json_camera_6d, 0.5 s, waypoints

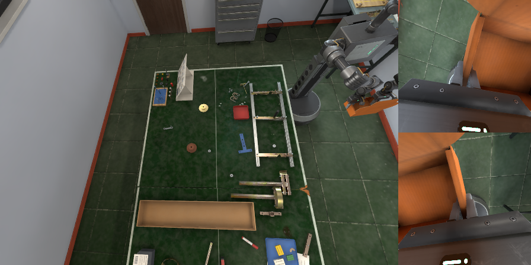R 1328 -227 1477, 12 55 82, -99 14 6, 9. L 1536 -256 1465, 13 55 83, -99 14 6, 9. Base. Camera 1584, -10 -37 -93
{"right": {"position": [1.328, -0.227, 1.477], "rotation": [0.085, 0.822, -0.563, -0.989, 0.140, 0.055], "gripper": 0.009}, "left": {"position": [1.536, -0.256, 1.465], "rotation": [0.084, 0.826, -0.557, -0.988, 0.141, 0.060], "gripper": 0.009}, "base": [0.000, 0.000, 0.000]}

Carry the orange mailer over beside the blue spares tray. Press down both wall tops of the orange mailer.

{"right": {"position": [1.329, -0.226, 1.477], "rotation": [0.085, 0.823, -0.562, -0.989, 0.139, 0.053], "gripper": 0.005}, "left": {"position": [1.536, -0.255, 1.465], "rotation": [0.084, 0.826, -0.557, -0.988, 0.140, 0.059], "gripper": 0.000}, "base": [0.126, -0.002, -0.032]}
